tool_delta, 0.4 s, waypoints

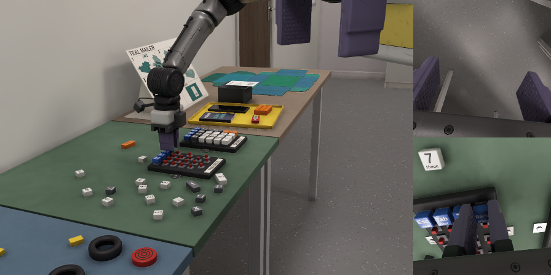R -116 404 1102, -1 100 0, 39 0 92, 17. L 115 53 441, 0 100 0, -38 0 92, 94. Camera 1207, -1 33 94, 100 4 0

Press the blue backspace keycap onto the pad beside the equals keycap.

R500500500500499500515 L499499500500500500500
